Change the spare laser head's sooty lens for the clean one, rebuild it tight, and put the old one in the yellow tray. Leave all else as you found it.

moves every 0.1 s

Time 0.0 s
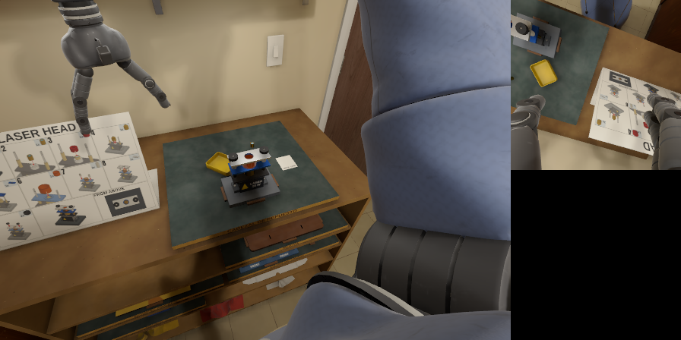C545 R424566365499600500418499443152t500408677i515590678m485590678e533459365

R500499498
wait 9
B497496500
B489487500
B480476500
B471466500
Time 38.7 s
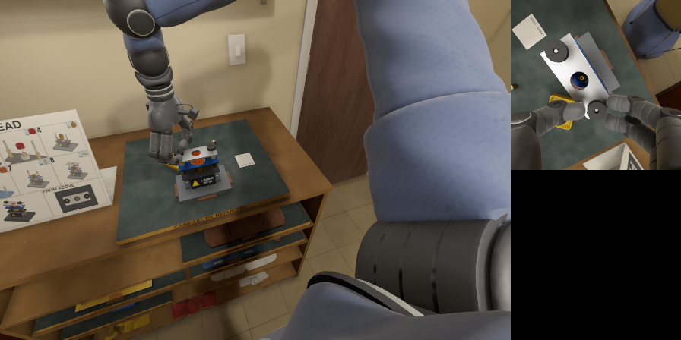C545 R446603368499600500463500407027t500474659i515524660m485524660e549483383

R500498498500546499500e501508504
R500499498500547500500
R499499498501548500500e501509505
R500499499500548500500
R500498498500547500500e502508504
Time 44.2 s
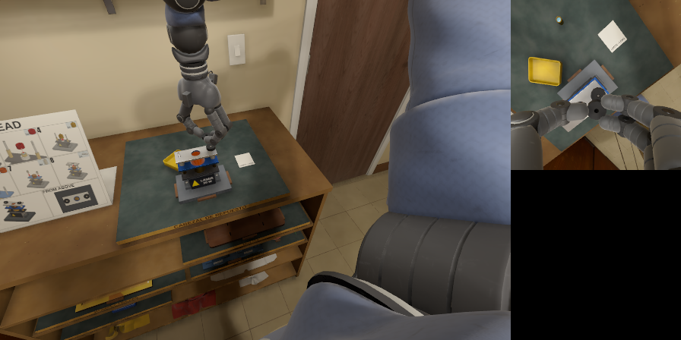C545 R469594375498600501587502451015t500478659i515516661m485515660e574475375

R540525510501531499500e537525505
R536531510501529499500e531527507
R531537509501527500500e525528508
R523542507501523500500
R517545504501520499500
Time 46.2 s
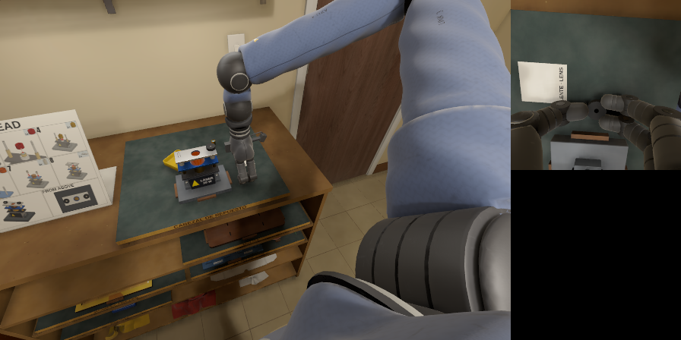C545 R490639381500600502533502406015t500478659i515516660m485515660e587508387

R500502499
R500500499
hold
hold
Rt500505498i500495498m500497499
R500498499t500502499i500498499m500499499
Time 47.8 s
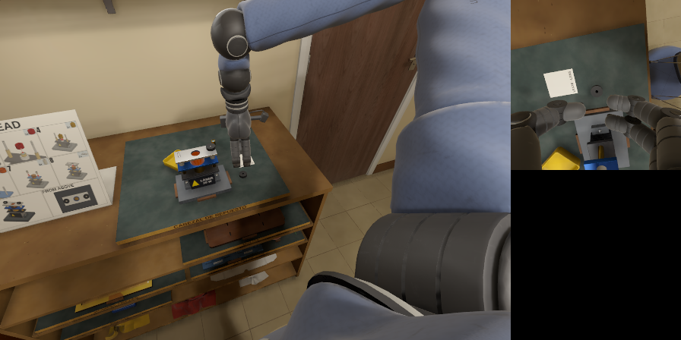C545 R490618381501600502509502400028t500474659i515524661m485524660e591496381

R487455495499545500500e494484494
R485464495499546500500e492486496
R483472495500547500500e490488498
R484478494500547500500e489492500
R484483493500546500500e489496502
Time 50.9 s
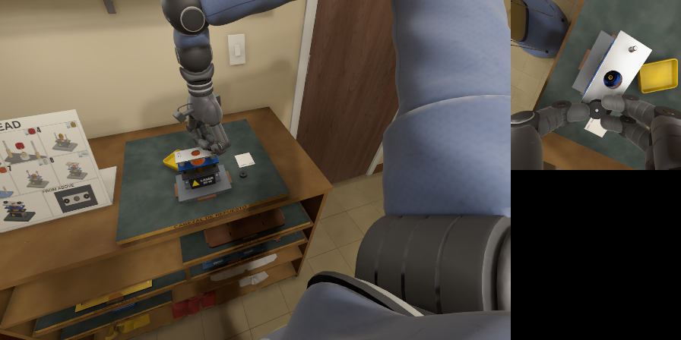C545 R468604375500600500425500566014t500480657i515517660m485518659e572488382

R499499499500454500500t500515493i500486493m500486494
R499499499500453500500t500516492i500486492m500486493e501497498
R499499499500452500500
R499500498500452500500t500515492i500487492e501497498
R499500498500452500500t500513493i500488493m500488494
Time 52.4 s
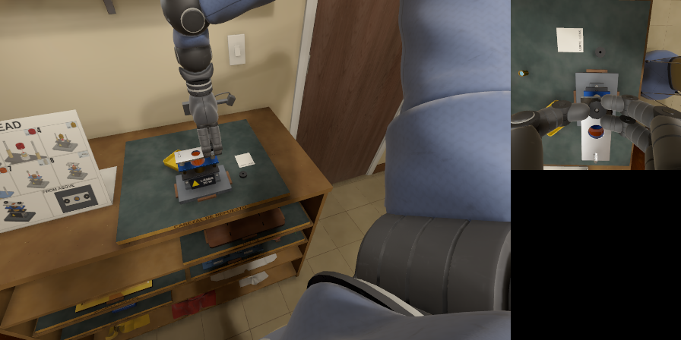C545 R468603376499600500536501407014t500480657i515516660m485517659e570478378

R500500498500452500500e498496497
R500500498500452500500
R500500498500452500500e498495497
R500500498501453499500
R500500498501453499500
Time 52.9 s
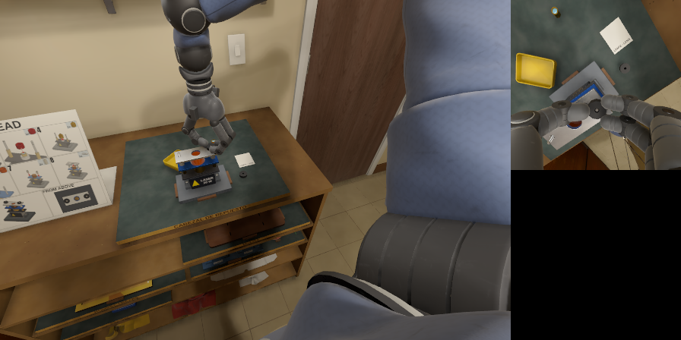C545 R468603376499600500596501471014t500480658i515516660m485517659e568474375

R500500498500453500500e499496498
R500500498500452500500
R500500498501452500500
R500500498501453500500e498495496
R500500499500453500500
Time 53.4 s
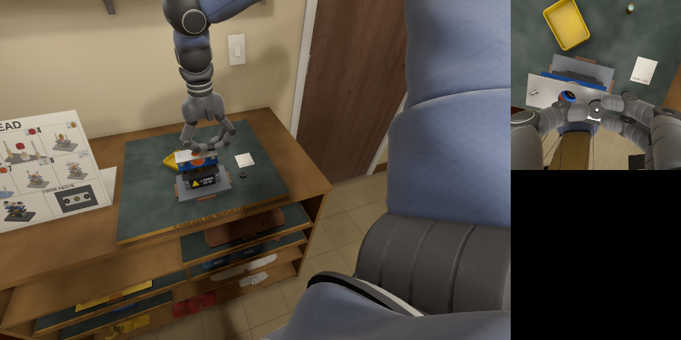C545 R468603375499600500582501557014t500480657i515516660m485517659e567471373

R500500499500453499500
R500500499500453500500e497494496
R499500499500453500500
R499500499501452500500t500512495i500489494m500489495
R499500499501455500500e499496497
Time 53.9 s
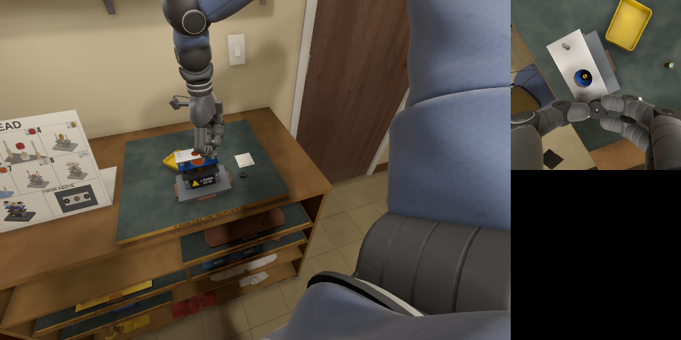C545 R468603375500600500508500600014t500480657i515516660m485517659e566467371

R499500499500470500500
hold
hold
hold
Rt500506497i500494496m500494497e504506505
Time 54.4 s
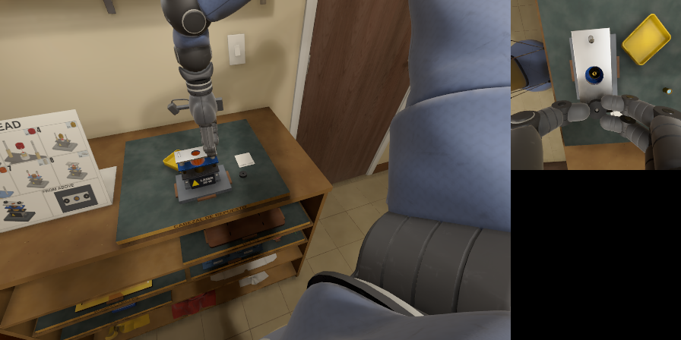C545 R468603375500600500481500598014t500480658i515516660m485517659e565466370

R499500498500502501500t500501500i500499500m500499500e506511507
Rt500499500i500501500m500501500e506514509
R499500498501505500500t500497500i500503500m500503500e506517511
R499500499501521500500t500496500i500504500m500504500e508523515
R499499499500539500500t500495500i500507500m500505500
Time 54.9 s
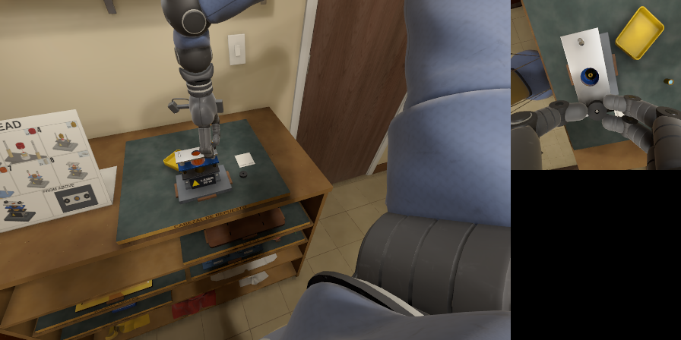C545 R468604375499600500503500600022t500476658i515520660m485521659e568472374

R499498499500547500500
R499498498500547500500t500498501i500503500e503509505
R499499498500547500500t500500501
R499498498500547500500m500501501e504508505
R500499499500547500500t500501500
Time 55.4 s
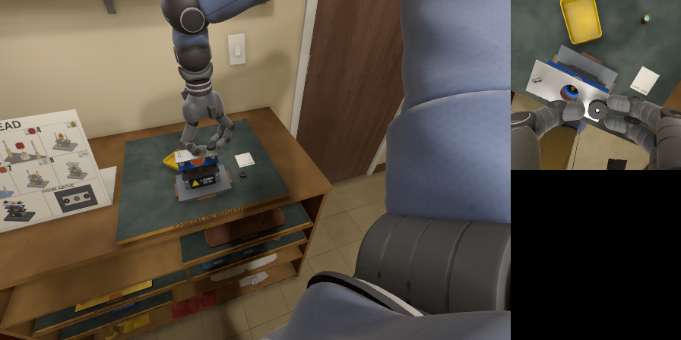C545 R468603375499600500580500560028t500474659i515524660m485524660e569477377

R500499499501547500500e502507504
R500499499501548500500
R499498499500547500500e503507504
R499499499500547500500
R500499499500547500500e503508504
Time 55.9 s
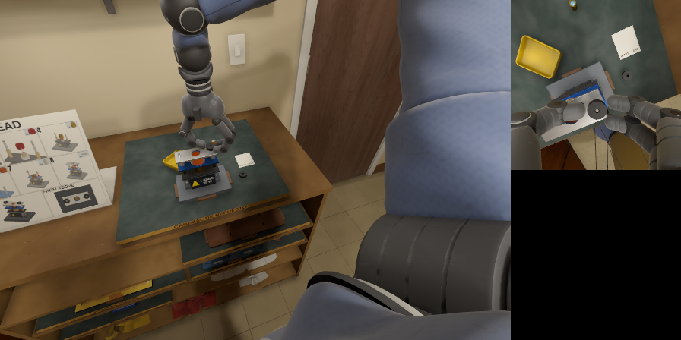C545 R468603376500600500597500475027t500474658i515524660m485524660e570480379

R500499499500547500500
R500498498500547500500e504508504
R500499498500548500500
R500499499501547500500e504507504
R500499499501547500500
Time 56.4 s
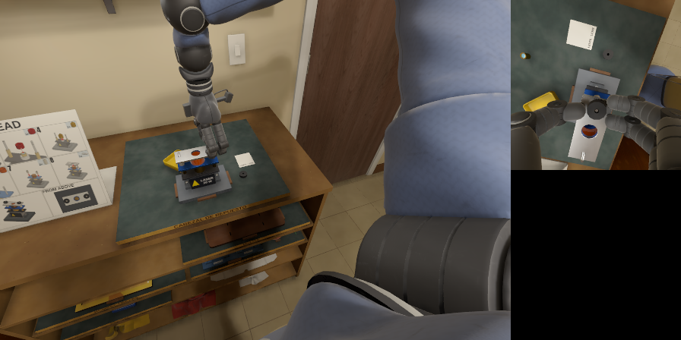C545 R468603376499600501542501409027t500474658i515524660m485524660e571483380

R500498498500547500500e503507503
R500499498500547500500
R500498499500547500500e503507503
R500499499500547500500
R500499498500547500500e503506503
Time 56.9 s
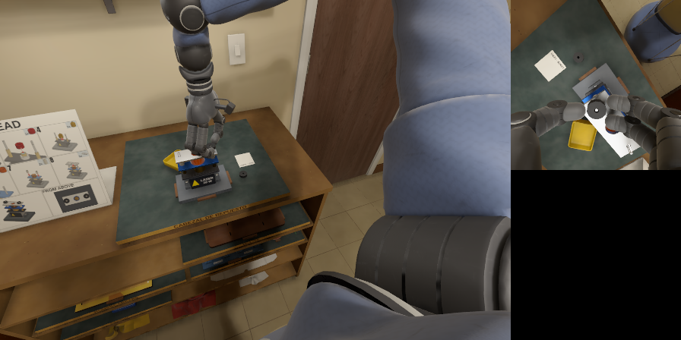C545 R468603376500600500456500410027t500474658i515524660m485524660e572486382

R500499498500547500500
R500498498500547500500e504507503
R500499498500548500500
R500499498500547500500e503506503
R500499498500547500500
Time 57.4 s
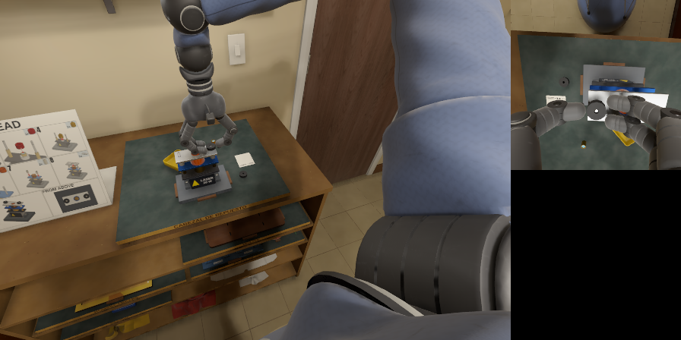C545 R468603375500600500402500478027t500474658i515524660m485524660e572489383

R500498498501548500500e503506503
R499499498501547500500
R499499498500547500500e503507503
R500499498500547501500
R500498498500546501500e504507502
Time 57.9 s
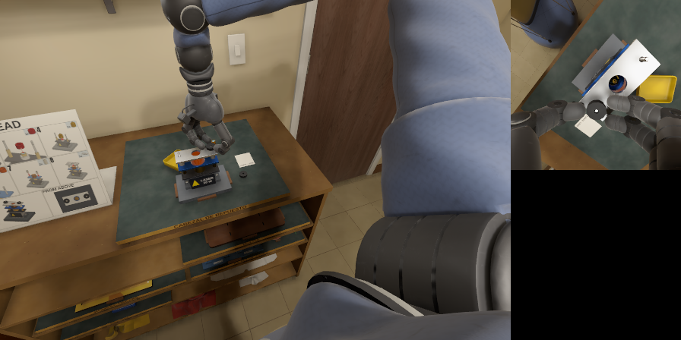C545 R468603375499600501421499561027t500474658i515524660m485524660e573492384

R500498498500531500500
R499499498500513500500
R499499498
hold
Rt500502500i500497500m500497500
R500499499500499500500t500505500i500495500m500495500e500497498
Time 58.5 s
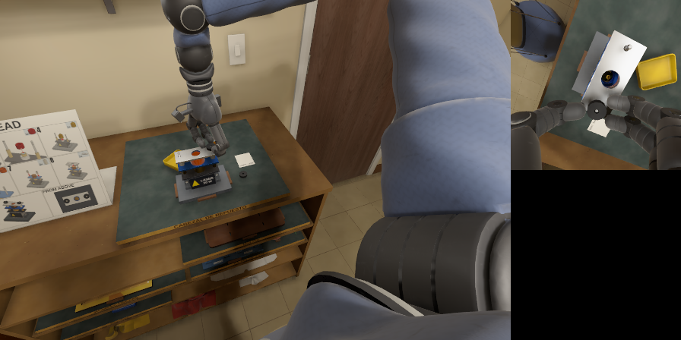C545 R468603375499600500435499576026t500475658i515524660m485524660e573492384

Ri500495500m500495500e500492496
R499498498500498500500t500500501i500495500m500495500
R499498498500497500500t500498500i500495500m500495500e500492496
R500499499500483500500t500500499i500499499m500499499e499493496
R500498499500465500500t500503498i500499499m500498499
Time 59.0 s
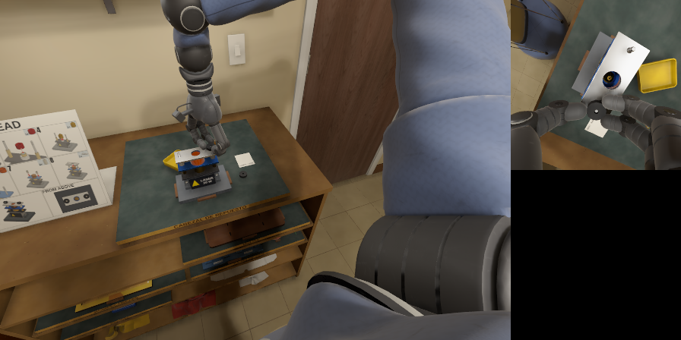C545 R468603375499600500426500568019t500476659i515518661m485518661e572487382

R500498499500455500500t500506497i500497497m500497497e501497498
R500499499501453500500t500506497i500495497m500495497
R500499498501452500500i500496498m500496498e500496498
R500498499500453500500t500506498i500495498m500495498
R499498499500453499500i500496499e500496498
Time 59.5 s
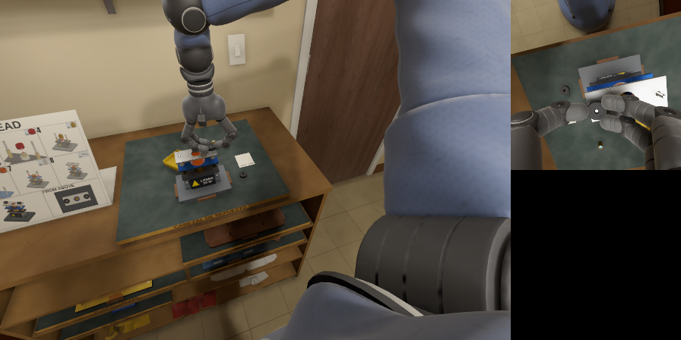C545 R468604375499600500401499487015t500479657i515517659m485517659e572485381

R499498499500454500500
R499498499500454500500i500495498
R499498499500454500500
R499499498500453500500
R499499498500453500500
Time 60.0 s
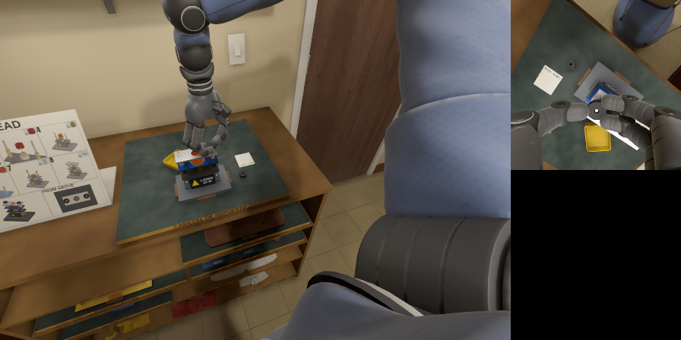C545 R468603376499600500446499416015t500479658i515516659m485517659e572484380

R499498498501452500500e499497499
R499498498501453500500
R499499498500453500500e499495497
R499498498500453500500
R499498498500452500500
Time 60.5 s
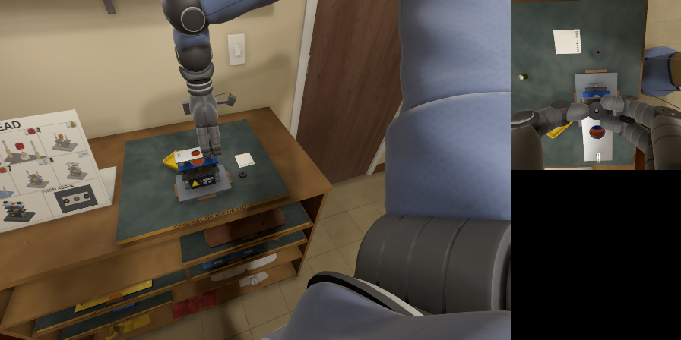C545 R468603376499600500532500405015t500479658i515516659m485516660e571481379

R499499498500453500500e499496498
R499498498500453500500
R500498498501453500500
R500498498501452500500e500496497
R500498498500453499500
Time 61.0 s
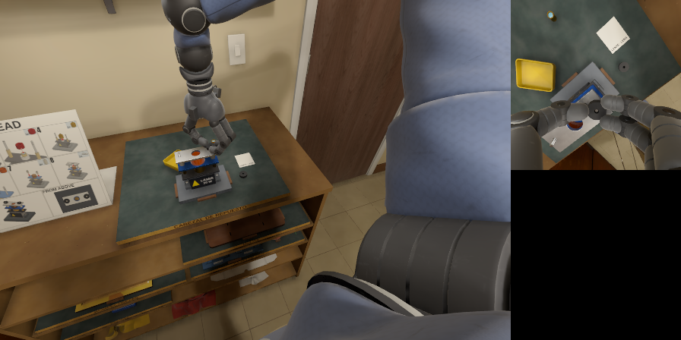C545 R468603376499600500594501465015t500479658i515516659m485516660e570478377

R500498498500453499500e497494497
R500499498500452500500
R500499497500453500500e500495497
R500498498500453500500
R500498498500452500500e499495497
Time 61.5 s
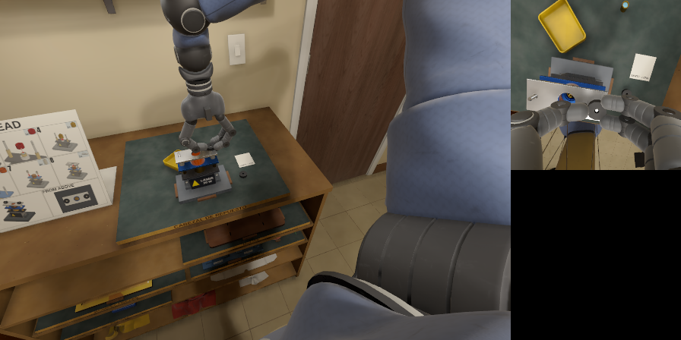C545 R468603375499600500586501551015t500479658i515516659m485517660e569474375

R500498498500453500500
R500498498500453500500e499495497
R501499498501453500500
R500498498501453500500e498494496
R500498498500453500500
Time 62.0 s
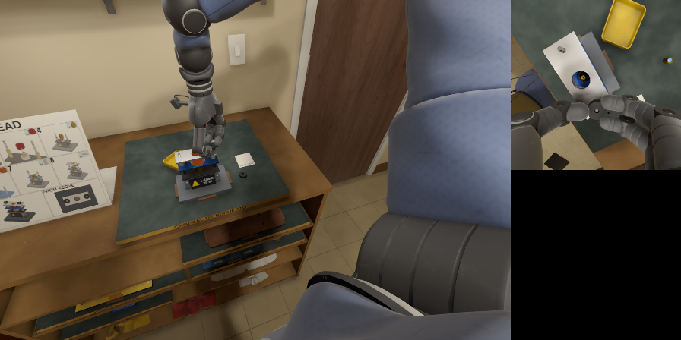C545 R468603375499600500515500599015t500479658i515516660m485517660e568470373

R500499499500463500500
R500499499500482500500
hold
hold
Rt500504498i500496498m500496498
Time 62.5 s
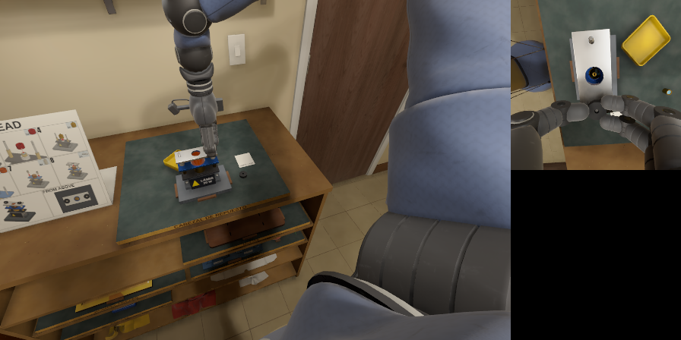C545 R468603375499600500481500598015t500479658i515516659m485517660e567470372

R500498498501502500500t500501500i500499500m500499500e503508504
Rt500499500i500501500m500501500
R500499499500505500500t500498500i500502500m500502500
R500499499500521500500t500497500i500503500m500503500
R499499498500538500500t500496500i500505500m500504500
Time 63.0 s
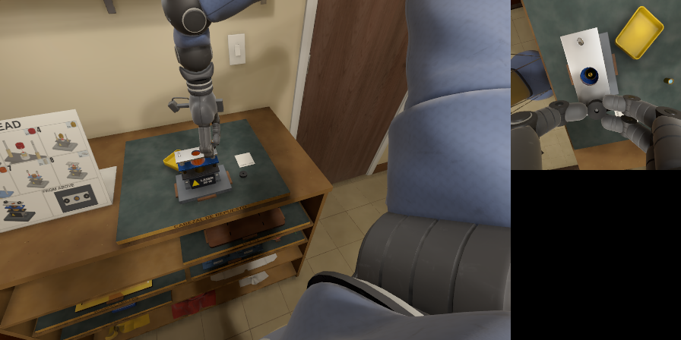C545 R468603375499600500496500600019t500477658i515518660m485519660e568472374

R499499498500546500500t500496500e502508505
R500499499500547500500t500499500i500503500
R499498499500547500500i500503500m500502500
R499498499500548500500i500502500m500502500e502508505
R500499499500547500500t500500501
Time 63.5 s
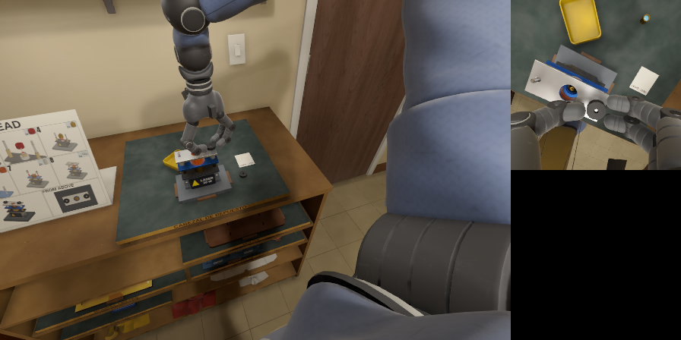C545 R468603375500600500580500560026t500475658i515524660m485523660e569475376

R499499498501547500500e503507504
R500499498501547500500
R500498499500547500500e502508505
R500499499500547500500
R499499499500547500500e502507504
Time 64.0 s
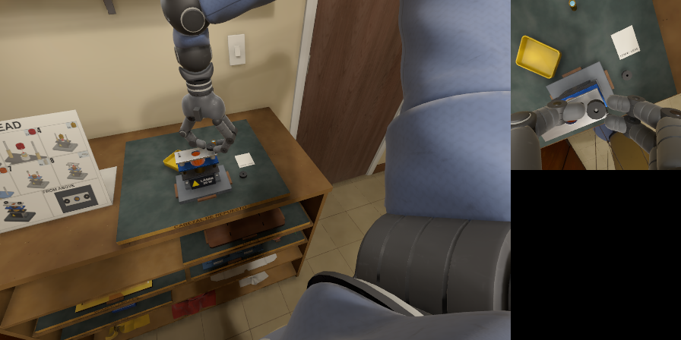C545 R468603376499600500597501476027t500474659i515524660m485524660e570479378

R500499499500547500500
R500498499500547500500
R500498498500547500500e503507504
R500499499500547500500
R500499499500548500500e502507503
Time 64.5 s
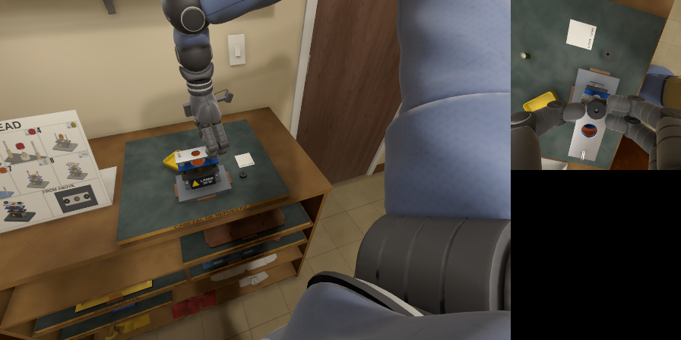C545 R468603376499600500542500409027t500474659i515524660m485524660e571482380

R500499498500547500500
R500498498500546500500
R500499498500547500500e502507503
R500499499500547500500
R500498498500547500500e502507503
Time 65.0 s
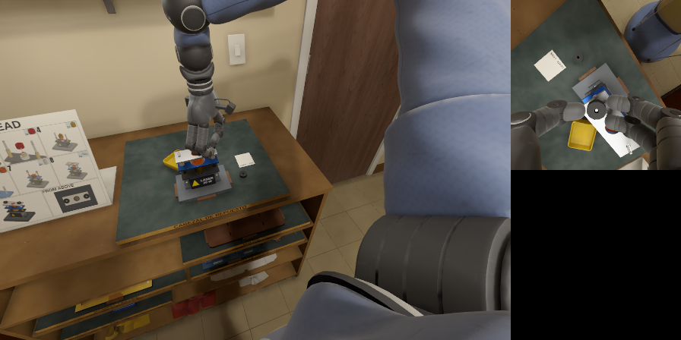C545 R468603376499600500464500407027t500474659i515524660m485524660e572485381

R500498498500547500500
R500499498500547500500e502506503
R500499498500547500500
R500498498500547500500
R500499498500548500500e502507503
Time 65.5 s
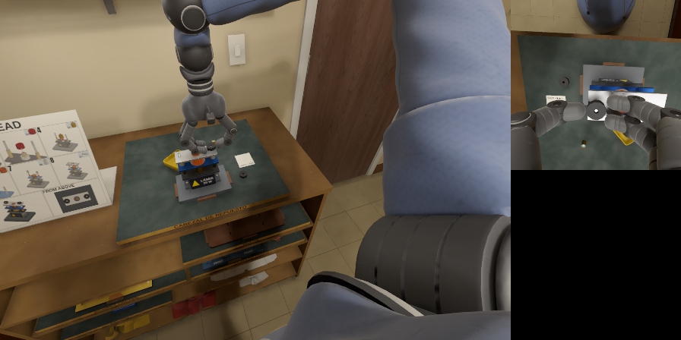C545 R468603375499600500403499478027t500474659i515524660m485524660e573489383

R500499499500547500500
R499498498500547500500e501506502
R500499498500547500500
R500499498500547500500e502506502
R500499498500546500500
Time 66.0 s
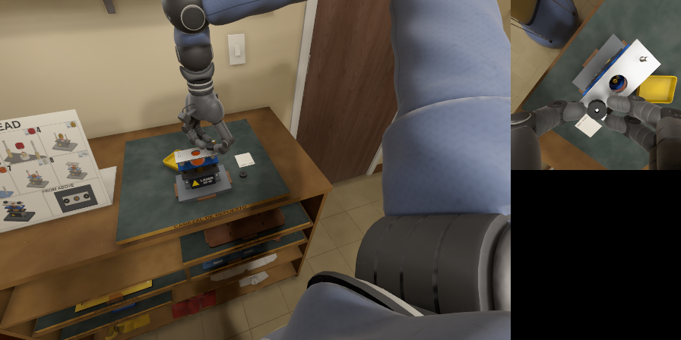C545 R468603375499600500421499562027t500474659i515524660m485524660e573490383

R499498498500531500500
R499499498500513500500
hold
hold
R500498499500499500500t500503500i500498500m500497500
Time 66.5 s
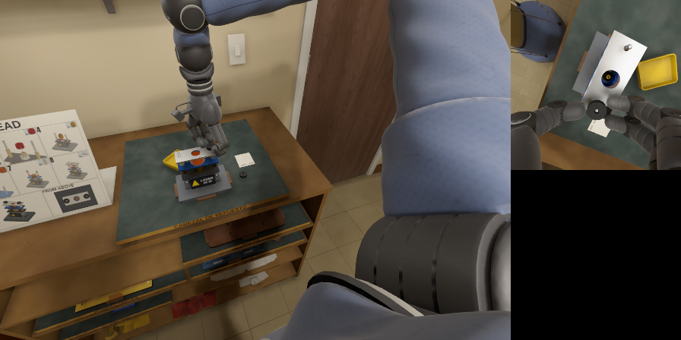C545 R468603375499600500435500576027t500474659i515524660m485524660e573492384

R500498499500498500500t500506500i500495500m500495500
R500499498501498500500m500495500
R500499498501495500500t500501500i500495500m500495500
R499498499500479500500t500498500i500495500m500495500e501498499
R499499499500462500500t500500499i500499499m500499499
